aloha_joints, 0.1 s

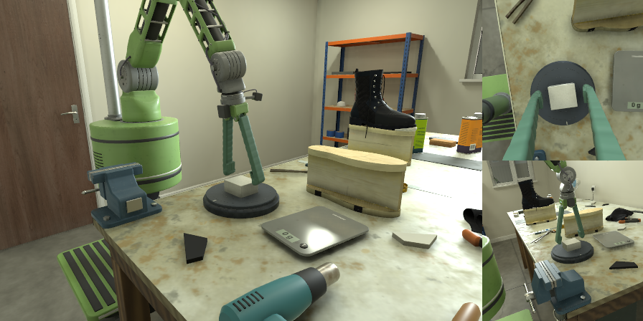R joints 88 38 106 13 36 -98, 137 -551 91, 14 -1 -99, 0 -100 1, 113. Torso joints 102. Camera -444 -1216 374, 63 73 -26, 75 -66 -1
[1.528, 0.658, 1.845, 0.234, 0.634, -1.714, 0.81, 0.102]

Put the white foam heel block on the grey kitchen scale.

[1.526, 0.694, 1.849, 0.255, 0.591, -1.733, 0.81, 0.102]
